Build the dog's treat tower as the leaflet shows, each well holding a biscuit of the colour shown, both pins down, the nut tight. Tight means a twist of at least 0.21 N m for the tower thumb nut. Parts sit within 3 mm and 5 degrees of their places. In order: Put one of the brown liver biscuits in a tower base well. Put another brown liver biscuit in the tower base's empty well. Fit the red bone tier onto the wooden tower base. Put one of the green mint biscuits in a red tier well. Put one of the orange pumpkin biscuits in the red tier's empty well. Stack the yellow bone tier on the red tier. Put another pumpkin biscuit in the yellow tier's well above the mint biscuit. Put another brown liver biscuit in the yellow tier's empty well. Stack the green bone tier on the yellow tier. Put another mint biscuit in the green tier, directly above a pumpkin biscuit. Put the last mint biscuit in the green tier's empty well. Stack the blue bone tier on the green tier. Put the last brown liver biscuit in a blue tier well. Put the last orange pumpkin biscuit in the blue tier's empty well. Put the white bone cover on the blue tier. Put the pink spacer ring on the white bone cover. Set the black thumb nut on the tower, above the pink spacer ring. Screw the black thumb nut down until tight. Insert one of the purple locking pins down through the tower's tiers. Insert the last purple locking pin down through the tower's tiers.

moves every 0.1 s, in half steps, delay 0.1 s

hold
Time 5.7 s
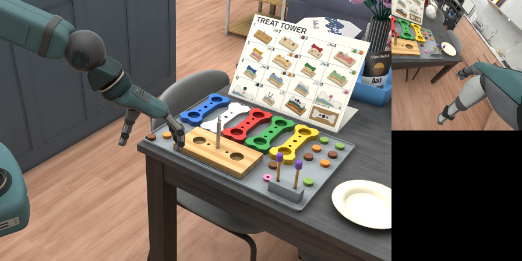C533 R481647460500600501600500495096t515488623i524605624m506606625e368569461

hold
Ri501500500
Ri502500500m501500500
Rm502500500
Rm502500500
hold
Ri501500500
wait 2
B500500497
B501500489
B503500476
B504500464
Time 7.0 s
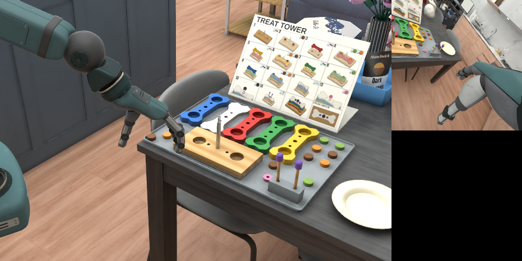C533 R482647457500600501600500493096t515488623i524605624m506606625e368569461

B505500454
R500500498 B506500445
R500500498 B507500437
B508500430
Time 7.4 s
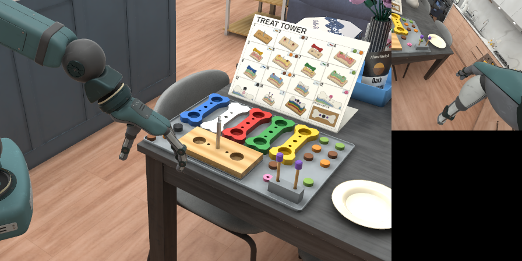C533 R483647442500600501598500478096t515488623i524605624m506606625e371569462

B508499425
R500500498 B509499422
B509499421
B509499421
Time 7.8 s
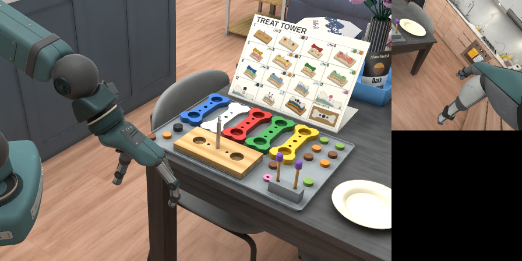C533 R482647419500600500590500457096t515488623i524605624m506606625e376569464

B508499423
B508499428
B508499434
R500500500 B507500441
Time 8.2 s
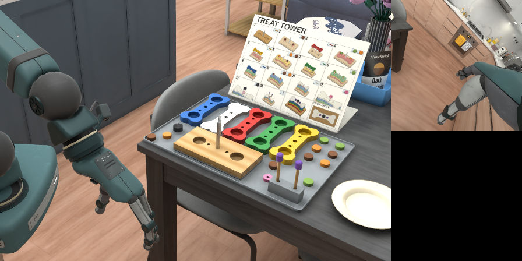C533 R475647397500600500578500438096t515488623i524605624m506606625e382569464

B505500450
B504500459
B503500470
R501500502 B502500482
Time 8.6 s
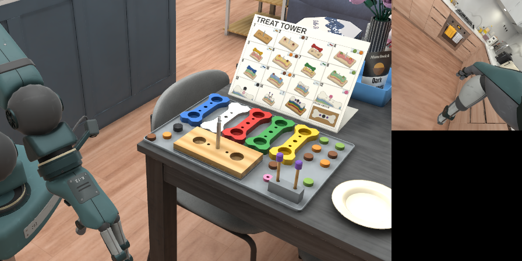C533 R468647384500600500569500427096t515488623i524605624m506606625e386569463

B502500493
B505500507
B512500521
R503500501 B520501535
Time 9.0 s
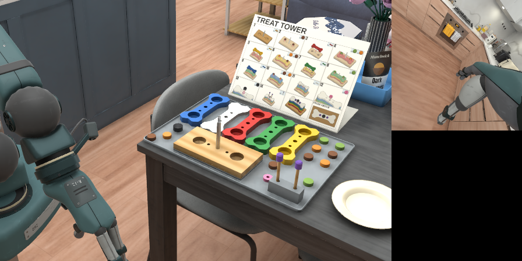C533 R469647383501600500568500427096t515488623i524605624m506606625e388569463

B528501548
B535502558
B539502566
R503500501 B542503571
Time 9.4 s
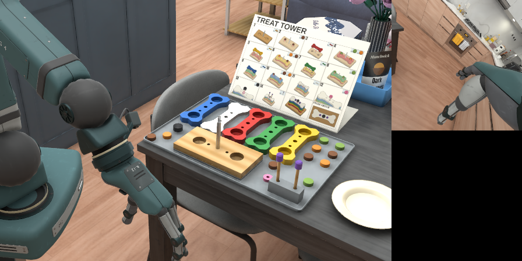C533 R488647393501600501577500436096t515488623i524605624m506606625e397569461

B545503575
B545503574
B544503573
B541503568
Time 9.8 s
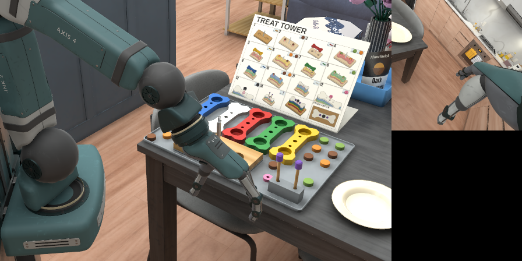C533 R518647414500600501589500454096t515488623i524605624m506606625e414569462

B537502561
R500500500 B531502550
B524501540
B516501526
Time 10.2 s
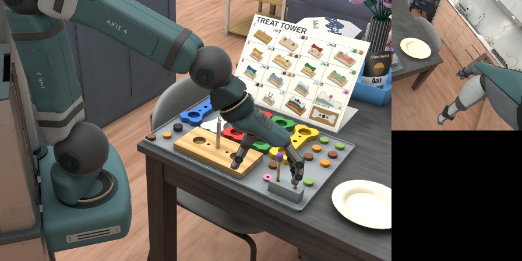C533 R540647440500600501596500473096t515488623i524605624m506606625e428569465

R498500498 B508500513
hold
hold
hold
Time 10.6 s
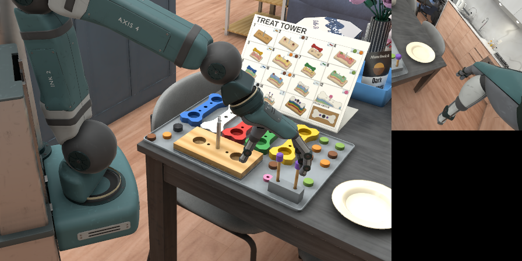C533 R543647444500600501597500476096t515488623i524605624m506606625e432569466

hold
R509504518500494500500t500508501i500489501m500492500
R518508541500486500500t500511501i500485501m500488500
R529512567500480500500t500514501i500487500m500488500
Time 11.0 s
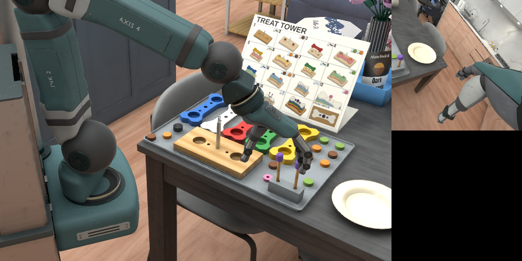C533 R544647446500600501598500479093t515492624i524598626m506602625e432569466

R532514586500474500500t500512500i500489500m500488500
R529518600500472500500t500512500i500488500m500488500
R527520607500470500500t500512500i500488500m500488500
R520520613502470500500t500511500i500495500m500488500
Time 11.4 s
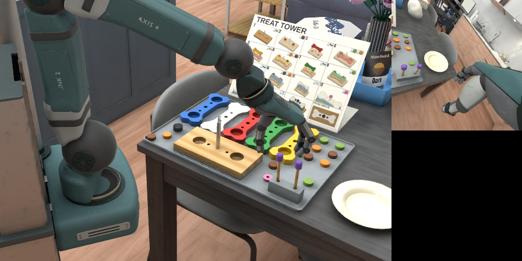C533 R551651464500600500600500498061t515508624i524582625m506586625e438568463

R514520615502472500500t500504500i500496500m500495500
R508520615502472498500t500503500m500496500
R504520616502472498500t500499500i500499500m500499500
R500520616502472500500t500505499i500497499m500496499
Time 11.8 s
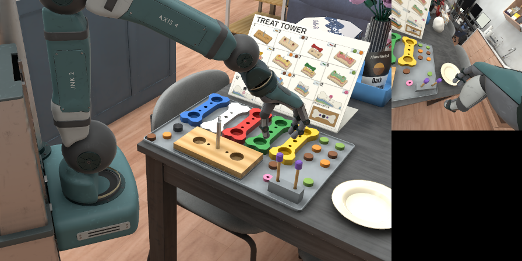C533 R553655484500600500599500517048t515515624i524577625m506578625e446567462

R496520616502472500500t500502500i500499500m500499500
R494522616502474500500t500505500i500497500m500497500
R494520616502474500500t500500501i500501500m500501500
R495520608502476500500t500499500i500501500
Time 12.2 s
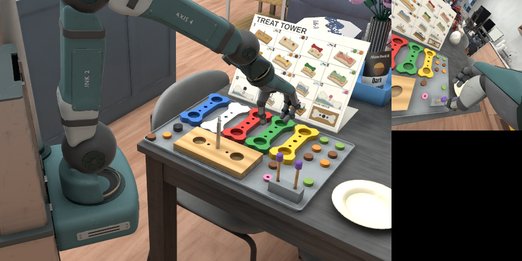C533 R554659509500600499592501538041t515519624i524575625m506575625e454567464

R493518598502480500500
R492514576502486500500
R493508554502490500500
R497504530
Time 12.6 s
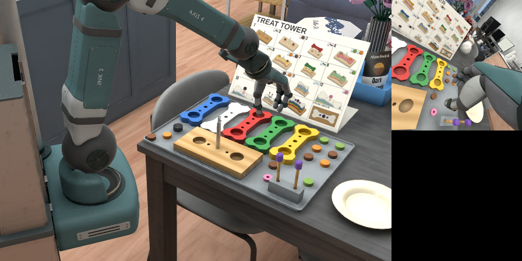C533 R553663527500600499586501550044t515517624i524576625m506576625e462568470

R497502512
hold
hold
hold
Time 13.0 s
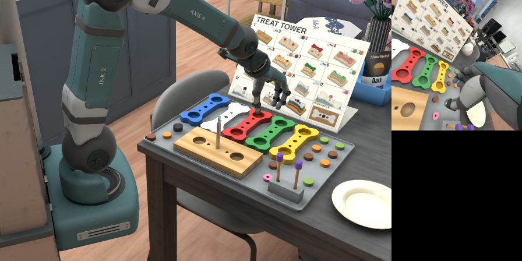C533 R553663529500600500586500551044t515517624i524576625m506576625e463569471

hold
R512512505t500501500
R528528507t500506500i500498500m500498500
R543546512500502500500t500503500m500497500
R551558515t500507499i500497500
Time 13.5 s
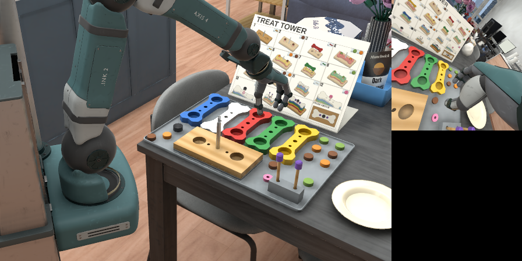C533 R555666530500600500586500551043t515519624i524576625m506576625e467570473

R559566517500504498500t500499500i500501500m500501500
R563568517i500499500m500499500
R565570517500504500500
R565570517i500499500m500499500
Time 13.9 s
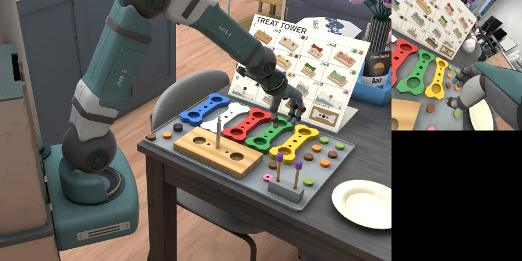C533 R567679534500600500587500549039t515521624i524574625m506575625e481576481

R565570517502504498500
R565570517
R559564515500502498500
R549556512500502498500
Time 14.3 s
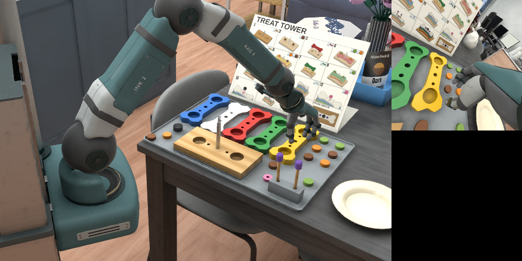C533 R581694538499600500588501547039t515520624i524573625m506573625e497587488

R534544508
R518532505
R506518502
hold
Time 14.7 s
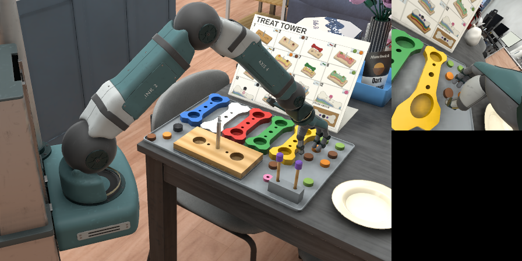C533 R589705540500600500589501546039t515520624i524573625m506573625e505596492

hold
hold
hold
R500508500
R502516500t500505500i500496500m500496500
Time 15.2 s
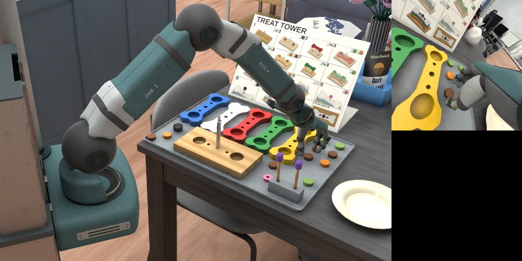C533 R589705540500600500589500546039t515520624i524573625m506573625e505596492

R502520500
R500516500i500495500m500496500
R500508500t500504500i500496500m500496500
Rt500504500i500496500m500496500
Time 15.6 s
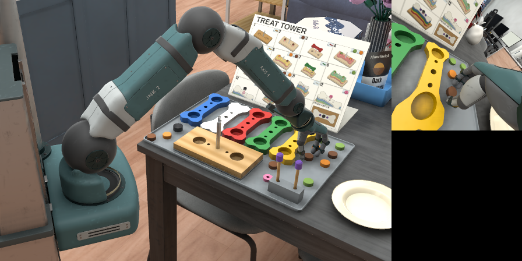C533 R589709540500600500589500546030t515524624i524569625m506570625e507598493

Rt500504500i500495500m500496500
Rt500504500i500495500m500496500
Rt500499500i500501500m500496500
Rt500503500i500499500m501500500
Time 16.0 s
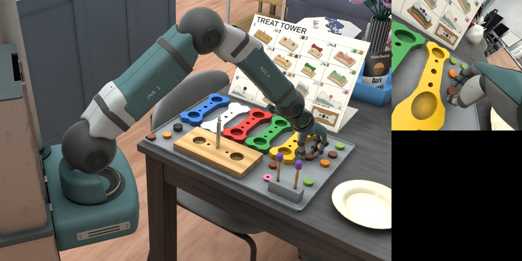C533 R589709540500600500589500546024t515527625i524565626m506566625e507598493

Rt500506498i499497499m500499499
R500498500i499497499m500500499
R498480500t500505499i499497499m500498499
R492460504
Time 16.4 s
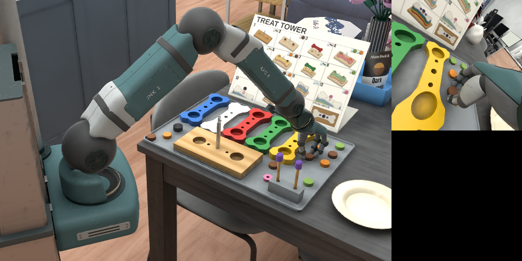C533 R589709540500600500589500546023t515528624i524565625m506565625e507598493

R467450514500496500500
R439452525500490500500
R418464534500486500500
R408476540500484502500t501505499
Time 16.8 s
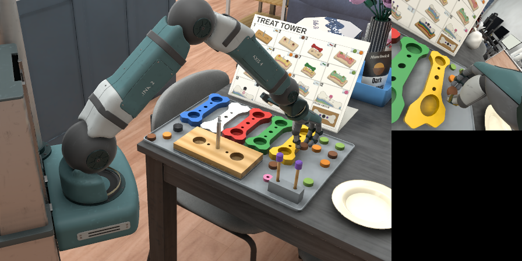C533 R582700543500600500587500550023t515528624i524565625m507565625e500591491

R404480543500484502500t501506499m500497500
R402482545500482500500i500496500
R402482543500482500500
R400484541500482502500i500496499m500497499
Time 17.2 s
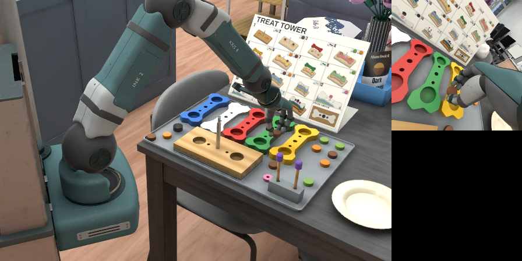C533 R565695550500600500581500558022t515528625i524565625m507565625e489583492

R396488537500482502500
R394494529500480502500
R393502517500482502500
R392512505500484502500
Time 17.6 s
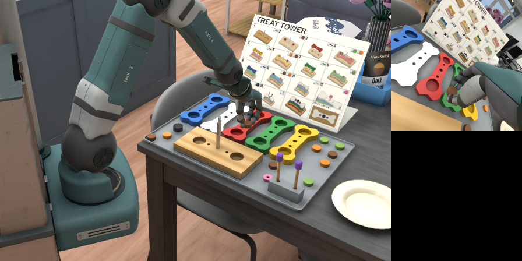C533 R541693558501600500571500570022t516528625i524564625m507565625e478578491

R394520491500484502500
R399528479500486500500
R413530476500488500500
R429528480500490502500
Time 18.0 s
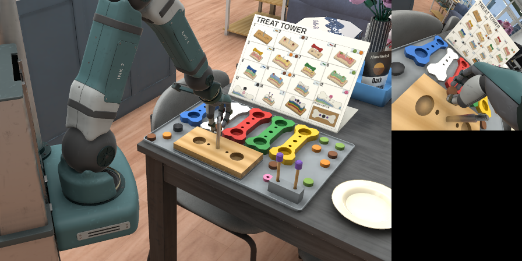C533 R519697556501600500563500578022t516528625i524564625m507565625e470574489

R455528488
R476528495500498502500
R490518500
hold
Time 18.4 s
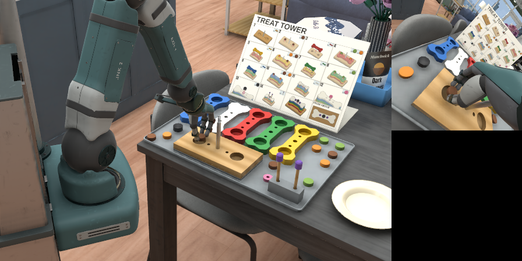C533 R509703552500600500559500581022t516528625i524564625m507565625e469574490

R498500500
R500500500
hold
hold
hold
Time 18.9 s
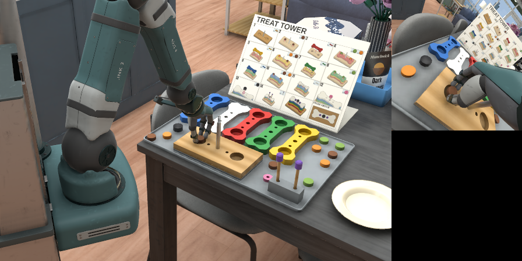C533 R509703552500600500559500581022t516528625i524564625m507565625e469575491

Rt500503499i500499499m500499499
Rt500501500i500499500m500499500
Rt500498500i500502500m500502500
Rt500496500i500504500m500504500
Rt500494500i500507500m500507500
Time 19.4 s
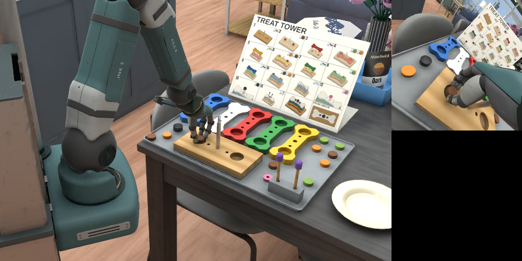C533 R509703553500600500559500581025t515526625i525566625m507566625e469575491

Rt500496500i500505500m500505500
Ri499502500
Rt500500499
Rt500501500
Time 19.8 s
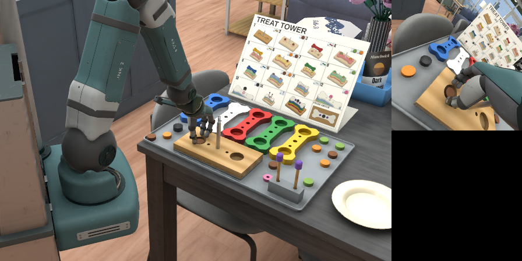C533 R509703553500600500559500581034t515522624i524571625m507572625e469575491

hold
Rm500499500
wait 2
R514490505t500497500i500503500m500503500
R531478512500504500500
R555472519500508500500i500502500
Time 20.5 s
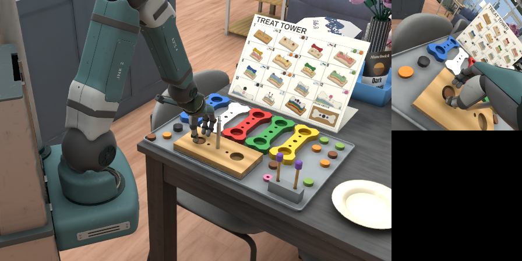C533 R511702553500600500559500581036t515522625i524572625m507572625e469575490

R577472526500510500500
R591472527500512500500
R597474521500514500500
R602482511500514498500
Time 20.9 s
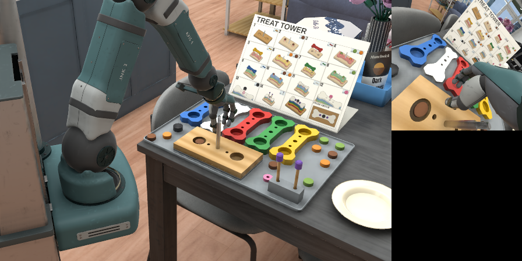C533 R527696559499600500566501575039t515520625i524573625m507574625e473576491

R604490501500516498500
R605498491500516498500
R605504483500516498500
R603510477500518498500
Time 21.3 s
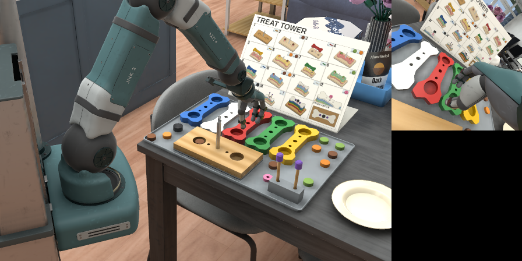C533 R549694559500600500574501568039t515520625i524573625m507574625e482580493

R601512473502518498500
R602514469500516498500
R602514467500514498500
R602516469500514498500
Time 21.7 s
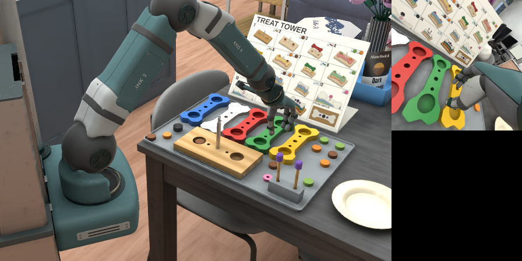C533 R570697554500600500582500558039t515520625i524573625m507574625e493587495

R600516469500514498500
R600516469500514500500
R600514469500514500500
R594514471500512498500
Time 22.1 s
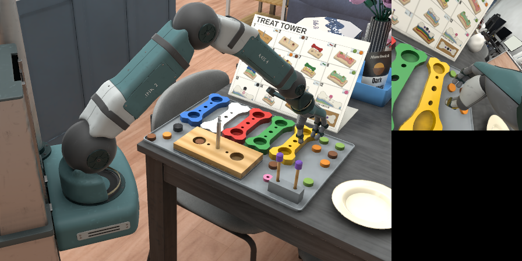C533 R592700548499600500587501549039t515520625i524573625m507574625e504596495

R579514474500508498500
R555518483500506498500
R531520489
R512514495
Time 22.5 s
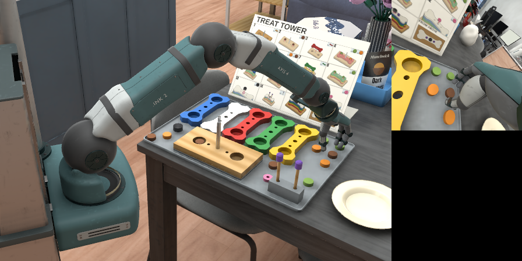C533 R606704544499600500590501544039t515520625i524573625m507574625e513607494

hold
hold
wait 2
R502508500
R504516502t500507500i500495500m500495500
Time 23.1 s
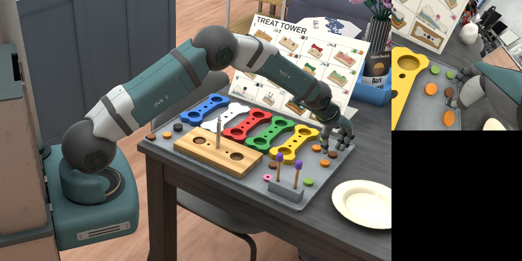C533 R607705543500600500590500544039t515520625i524573625m507574625e514608494

R504520502
R502516500i500495500m500495500
R500508500t500505500i500495500m500495500
R500504500t500505500i500495500m500495500
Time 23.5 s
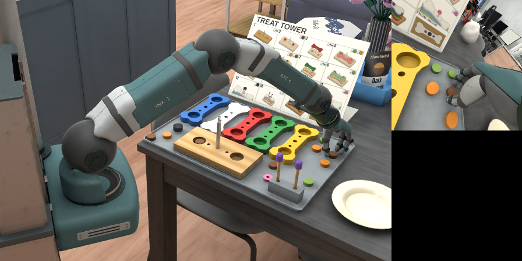C533 R608709543500600500590500544028t515526625i524569625m507569625e515611494

Rt500505500i500495500m500495500
Rt500502499i500499499m500499499
Rt500506498i500498499m500498499
hold
Rt500507498i499497499m500497499
R500496500
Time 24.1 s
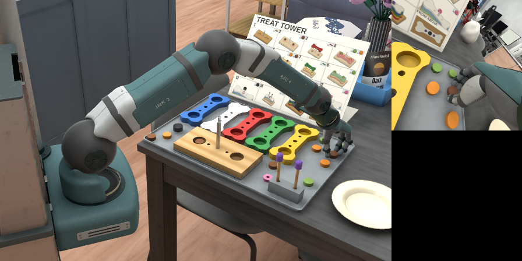C533 R608709544500600500590500544023t515529624i524566625m507566625e516611495

R498480500
R492462498
R464456494
R436464491500498500500
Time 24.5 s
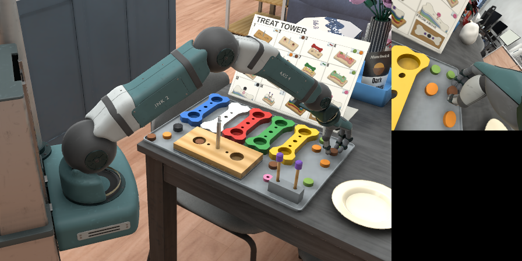C533 R607705543500600500590500544022t515529624i523566625m507566625e514608494

R414478488500496500500
R403492485500494500500
R399498485500494500500
R397500487500494502500
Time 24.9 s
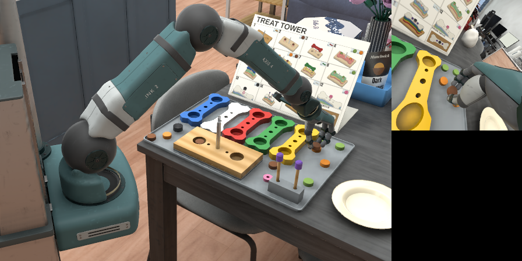C533 R590700541501600500589499546022t515529624i523566625m507566625e504594491

R397500487498492502500
R397500485498492502500
R397500485500492502500
R397500487500492502500
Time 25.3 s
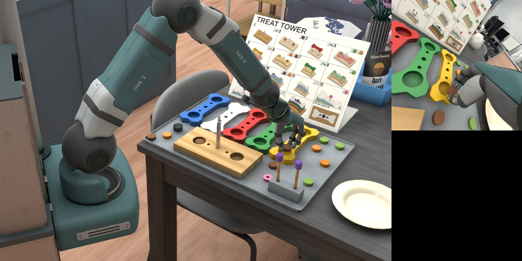C533 R568700537501600500586499551022t515529624i523566625m507566625e492584488

R398500489500490502500
R401500487500490502500t501505499m499496499
R410502490500490502500
R426506492500492502500
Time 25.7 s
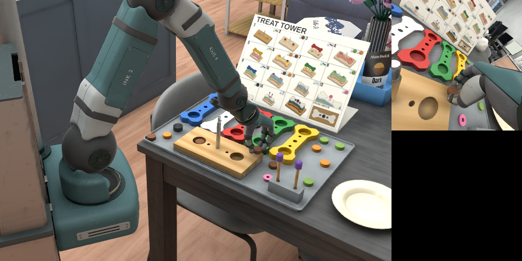C533 R549700535501600500583499556022t515529624i523566625m507566625e481577485

R454514496500494502500
R478520499
R492516502
hold
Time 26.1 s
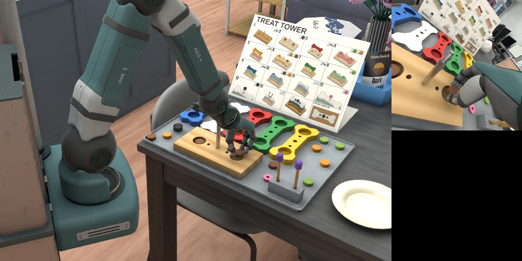C533 R536702533500600500580499560022t516529624i523566625m506565625e478575484

R498500500
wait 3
R498500500t500504499m500498499
Rt500501500i500499500m500499500
Rt500499500i500501500m500501500
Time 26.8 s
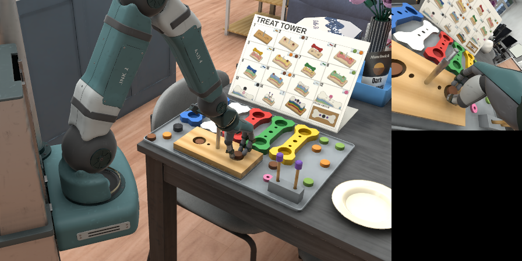C533 R535703533500600500580500560022t516528624i523566625m506565625e478576484

Rt500497500i500504500m500503500
Rt500496500i500505500m500505500
hold
Rt500497500i500501500m500503500
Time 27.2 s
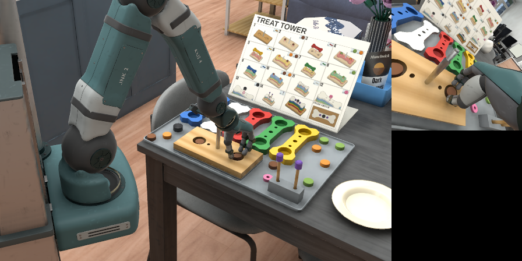C533 R535703533500600500580500560029t516525624i523569625m506568625e478576484

hold
hold
hold
R506484510498498500500
